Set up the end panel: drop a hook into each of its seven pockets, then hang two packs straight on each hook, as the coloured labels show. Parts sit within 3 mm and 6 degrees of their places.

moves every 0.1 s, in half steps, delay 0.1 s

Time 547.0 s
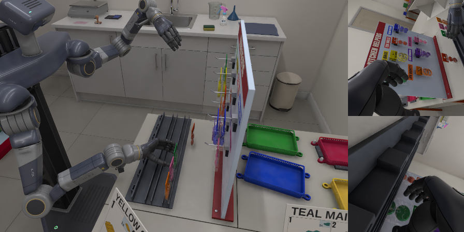C537 R496682419591537481520500598063t514507625i521586626m504586625r487586621l472588609e380686372 L501601521559580488489522597063t515493625i521414626m504414625r488414622l473411609e427622576

R513504496
hold
hold
hold
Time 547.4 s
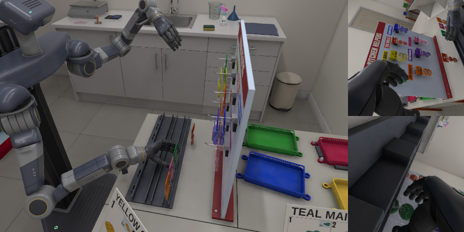C537 R500683419591537481521500598063t514507625i521586626m504586625r487586621l472588609e383684371 L501601521559580488489522597063t515493625i521414626m504414625r488414622l473411609e427622576

hold
Rt501503500i500498500m500496500r500495500l500496500
Ri500497500m500495500l500495500
Rt500503500
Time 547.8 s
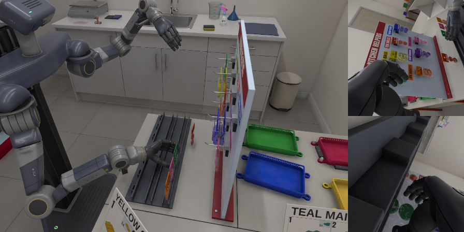C537 R500683419591537481521500598062t515508625i521586626m504585625r487585621l472587609e383684371 L501601521559580488489522597063t515493625i521414626m504414625r488414622l473411609e427622576

Rt500503500i500496500
Rt500500499i500501500
Rt500504500i500499500m500498500
R497496499t500507499i500497499m500497499
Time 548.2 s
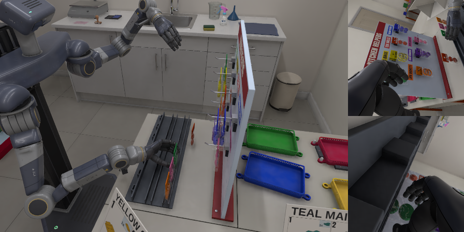C537 R500683419591537481521500598056t515511624i521583626m504581625r487581621l472583609e383684371 L501601521559580488489522597063t515493625i521414626m504414625r488414622l473411609e427622576

R497482499m500496500r500495500l500495500
R497466499t500507500i500496500m500495500r500493500l500494500
R497452499t500506500r500496500l500494500
R501442502t499505500i500498500r501500500
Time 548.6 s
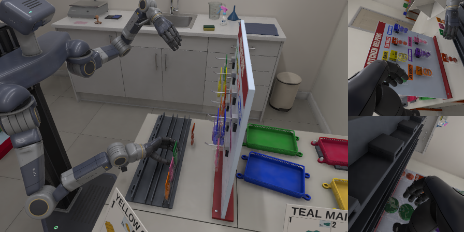C537 R499678419591537481521499598052t516512624i521580625m504579626r487578621l472578609e384684370 L501601521559580488489522597063t515493625i521414626m504414625r488414622l473411609e427622576

R510438520t499504500i501500500
R520436541t498503500m500498500l501500500
R528432558
R531430565t498503500
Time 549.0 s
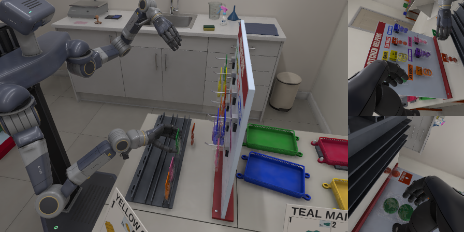C537 R502667423591537481521500598053t516511625i521580625m504579626r488579621l472577609e395680369 L501601521559580488489522597063t515493625i521414626m504414625r488414622l473411609e427622576

R531430569t499502500m500499499l500501500
R533432568i500501500
R532430567l499501500
R532430567
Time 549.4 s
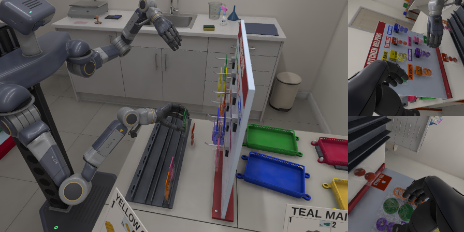C537 R511650440591538481521500598054t515511625i521580626m504579625r488579621l473578609e415670373 L501601521559580488489522597063t515493625i521414626m504414625r488414622l473411609e427622576

R533432568t499506500i499499500
R533432568t500507499i499498500m500498500
R531430567
R530430566i500498500
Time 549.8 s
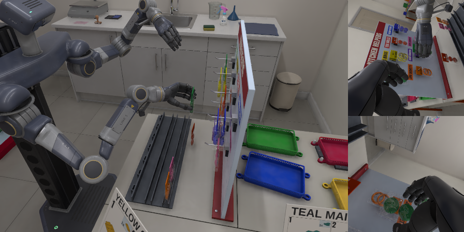C537 R519635455591538481521500598052t515512625i521580626m504580625r488579621l472579609e431657383 L501601521559580488489522597063t515493625i521414626m504414625r488414622l473411609e427622576

R532430567t499503500i500499500
R532432567t499502500
R532432567
R533432564t499502500i501500500
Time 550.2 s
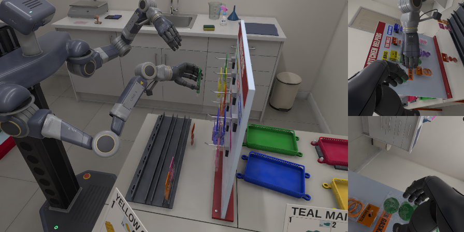C537 R525622469591538481521500598053t515512624i521580626m504579626r488579621l472579609e442642397 L501601521559580488489522597063t515493625i521414626m504414625r488414622l473411609e427622576

R536442551
R540456536
R538476515
R530492499i499500500
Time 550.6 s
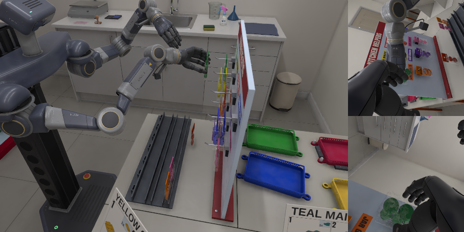C537 R535609481591538481521500598053t515511624i522580626m504579626r488579621l472579609e445628411 L501601521559580488489522597063t515493625i521414626m504414625r488414622l473411609e427622576

R516500492
hold
R496498497500498500500t500504500i500499500
R496498497
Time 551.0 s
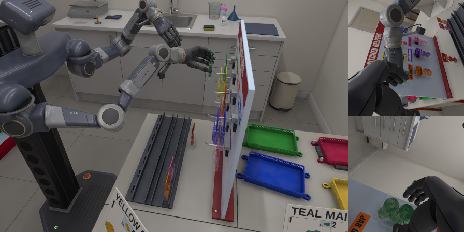C537 R538609481591537481521500598054t515511624i521581626m504579626r488579621l472579609e445625413 L501601521559580488489522597063t515493625i521414626m504414625r488414622l473411609e427622576

hold
Rt499503500
hold
R503500496t499502500
R513500496497498499500i500501500
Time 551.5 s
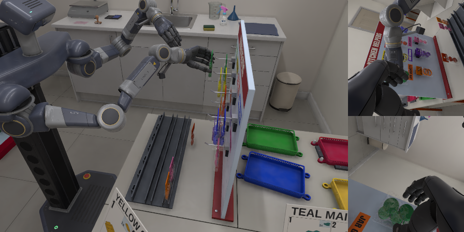C537 R538609481591538481520500598053t515511625i521580626m504579626r488579621l472579609e445625413 L501601521559580488489522597063t515493625i521414626m504414625r488414622l473411609e427622576

R520502495496496500500
R520506495
R520508495t500505500i500499500
R519508493t500506500i500498500
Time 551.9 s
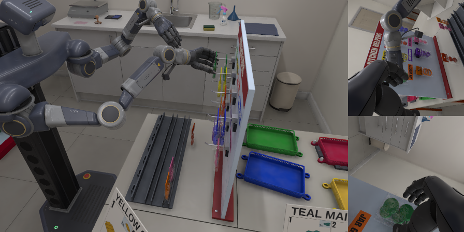C537 R543610480591537482518502598054t515511625i521581626m504579626r488579621l472579609e445624414 L501601521559580488489522597063t515493625i521414626m504414625r488414622l473411609e427622576

R519504493
R521502492
R515502495t499503500i500499500
R505504497
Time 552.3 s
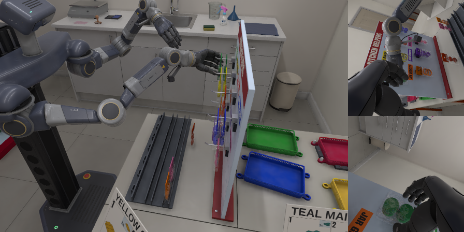C537 R548612479591538482519502598053t515512625i521580626m504579626r488579621l472579609e445622416 L501601521559580488489522597063t515493625i521414626m504414625r488414622l473411609e427622576

Rt499502500i500500499
hold
hold
R496500497t500503499
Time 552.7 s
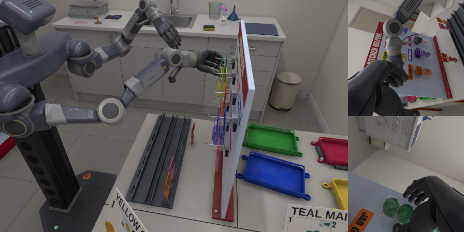C537 R549613479591537482518502598053t515511625i521580625m504579626r488579621l472579609e445622417 L501601521559580488489522597063t515493625i521414626m504414625r488414622l473411609e427622576

Rt500504499r499500500
R496500497i500499501
hold
Rt500503500
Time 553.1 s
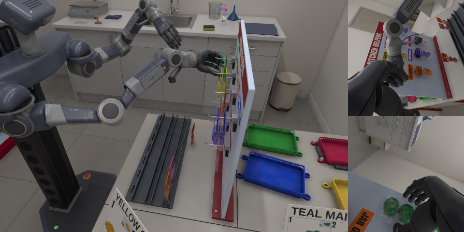C537 R549613479591537482518502598053t515512624i521581625m504579626r487580621l472579609e445622417 L501601521559580488489522597063t515493625i521414626m504414625r488414622l473411609e427622576

Rt500502500
Ri500500499
R495498498t500502500
R495496498i500501500
R496494497499498498500
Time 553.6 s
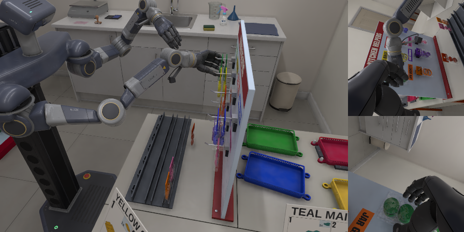C537 R549613479591537482518502598053t515511624i521581625m504579626r487580621l472579609e445622417 L501601521559580488489522597063t515493625i521414626m504414625r488414622l473411609e427622576

R496496497
R496500497t500503500i500499500
Rt500504500
hold
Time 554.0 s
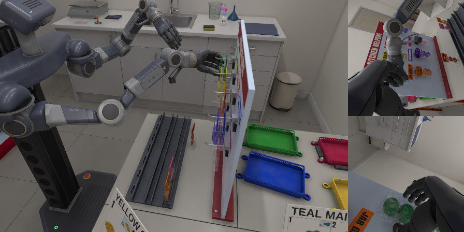C537 R549613478591537483518502598053t515511624i521581625m504579626r487580621l472579609e445623416 L501601521559580488489522597063t515493625i521414626m504414625r488414622l473411609e427622576

Rt499503500
hold
Rt499502500
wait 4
R497494499498502501500
R497494499497502499500
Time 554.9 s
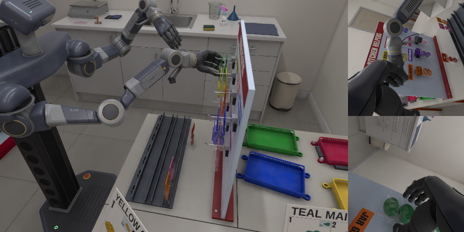C537 R549613479591537483518502598054t515511624i521581625m504579626r487580621l472579609e445623416 L501601521559580488489522597063t515493625i521414626m504414625r488414622l473411609e427622576

R496496500
R496502497
hold
hold
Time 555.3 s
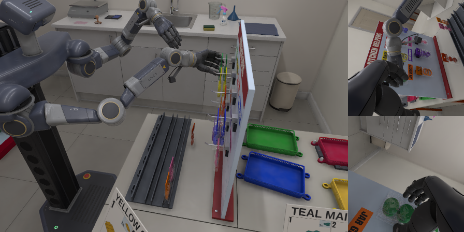C537 R549613479591536482518503598054t515511624i521581625m504579626r487580621l472579609e445622417 L501601521559580488489522597063t515493625i521414626m504414625r488414622l473411609e427622576

hold
R496500497m500498500
R496502497t500501500m500499500
R496502497t500499500i500501500m500501500r500501500l500501500e501496497
R493502499t500498500i500503500m500502500r500503500l500503500
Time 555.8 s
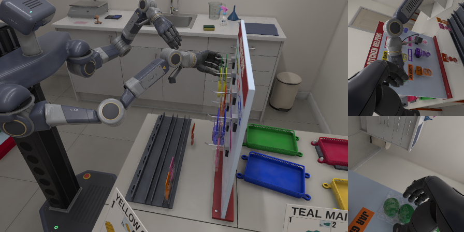C537 R549613479591536482518503598054t515511624i521581625m504579626r487580621l472579609e445623417 L501601521559580488489522597063t515493625i521414626m504414625r488414622l473411609e427622576

R480500501t500496500i500504500m500504500r500504500l500504500
R465500506t500496500i500504500m500504500r500504500l500504500
R448500507t500498500m500505500r500504500l501505500
R436504502
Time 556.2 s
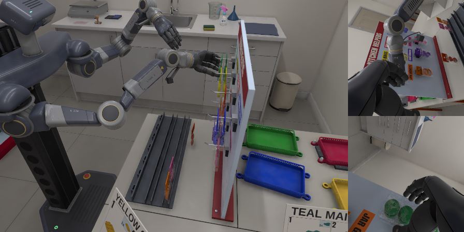C537 R546613479591536482518503598059t514508624i521584625m503582626r487583621l472582609e445624414 L501601521559580488489522597063t515493625i521414626m504414625r488414622l473411609e427622576

R431524478500502500500
R432544451l500502500
R435554436501502502500
R440556431
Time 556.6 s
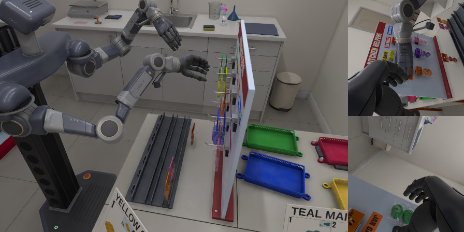C537 R531619475591536481519503598063t514507624i521585625m503586626r487586621l473587609e444635403 L501601521559580488489522597063t515493625i521414626m504414625r488414622l473411609e427622576

R440558431501502502500e466566430
R440560431500504500500e458566432
R441560429
R441560429501502502500
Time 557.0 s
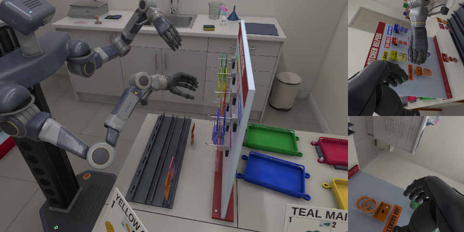C537 R520630463591536481520502598064t514507624i521585625m503586626r487586621l473588609e436650388 L501601521559580488489522597063t515493625i521414626m504414625r488414622l473411609e427622576

R445560429501502502500
R447560428500502500500
R452562423500504500500
R453564423
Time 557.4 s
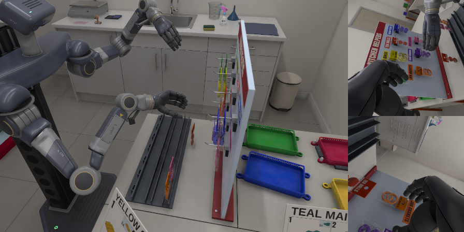C537 R506644445591536479521502598064t514507624i521585625m503586626r487586621l473588609e422665376 L501601521559580488489522597063t515493625i521414626m504414625r488414622l473411609e427622576

R458564423501502502500
R462562423
R464562422501502502500
R465564419e393534494
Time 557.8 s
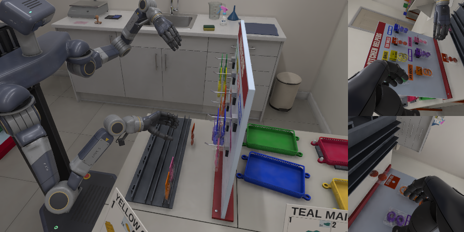C537 R497658429590537478523501597064t514507624i521585625m503586626r487586621l473588609e399678370 L501601521559580488489522597063t515493625i521414626m504414625r488414622l473411609e427622576

R465564419500504500500e395526500
R466562421e402520503
R469556426501502502500
R475550434501502502500
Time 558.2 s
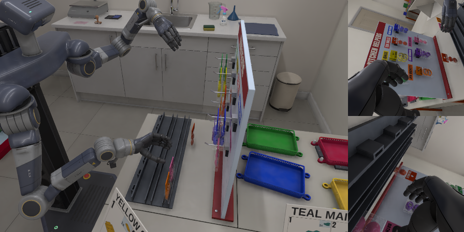C537 R490672412590537477524501597064t514507624i521585625m503586626r487586621l473588609e376685370 L501601521559580488489522597063t515493625i521414626m504414625r488414622l473411609e427622576

R495538453
R512522474
R511510490
R503502496
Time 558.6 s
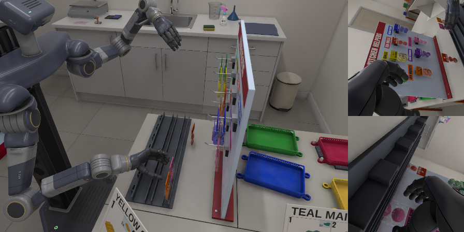C537 R489680402590537477525500597064t514507624i521585625m503586626r487586621l473588609e368684368 L501601521559580488489522597063t515493625i521414626m504414625r488414622l473411609e427622576

hold
hold
R505502496502498499500
R514506491502496499500
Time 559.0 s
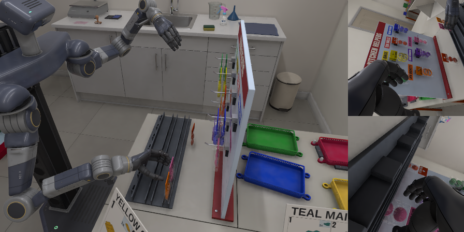C537 R489681402590537476525500597064t514507624i521585625m503586626r487586621l473588609e368684368 L501601521559580488489522597063t515493625i521414626m504414625r488414622l473411609e427622576

R520508490
R521508492
R517506494
R513504496
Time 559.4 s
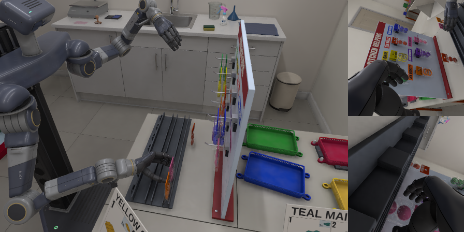C537 R493683400590537478524500597063t514507624i521585625m503586626r487586621l473588609e372682365 L501601521559580488489522597063t515493625i521414626m504414625r488414622l473411609e427622576

hold
hold
hold
Rt501505500i500495500m501495499r501495500l500495500
